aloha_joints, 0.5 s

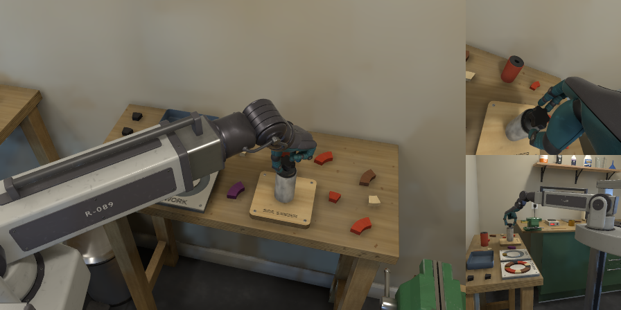R joints 63 92 46 13 -57 -21, 377 -534 148, 0 1 -100, 71 -71 -1, 42, tips 16 19 122, 24 77 123, 6 75 122, -8 30 75, -17 31 65. Torso joints 715. Base. Camera -318 -426 883, 70 2 -71, 0 -100 -2
[1.098, 1.597, 0.046, 0.230, -0.997, -0.373, 0.45, 0.016, 0.019, 0.122, 0.024, 0.077, 0.123, 0.006, 0.075, 0.122, -0.008, 0.030, 0.075, -0.017, 0.031, 0.065, 0.715, 0.000, 0.000, 0.000]

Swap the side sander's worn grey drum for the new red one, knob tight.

[0.889, 1.598, 0.065, -0.538, -1.233, 1.031, 0.45, 0.015, 0.019, 0.122, 0.024, 0.076, 0.123, 0.006, 0.076, 0.122, -0.008, 0.031, 0.078, -0.018, 0.032, 0.071, 0.715, 0.000, 0.000, 0.000]
